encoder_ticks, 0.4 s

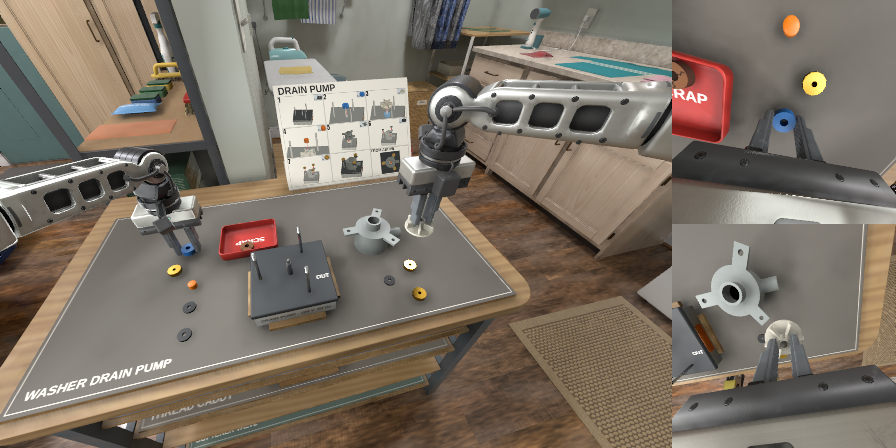R joints 102 50 -104 97 -83 84 -139, 469 -247 142, 0 0 -100, 7 -100 0, 17. L joints 82 29 -97 53 -89 78 31, 581 248 30, -1 0 -100, -11 99 0, 29. Torso joints 366. Base. Camera 122 -15 466, 73 -13 -67, -18 -98 0
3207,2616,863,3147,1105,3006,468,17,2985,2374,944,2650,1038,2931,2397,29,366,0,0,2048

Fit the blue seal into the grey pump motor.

3207,2616,863,3147,1105,3006,468,12,3008,2383,949,2669,1042,2956,2405,23,366,0,0,2048
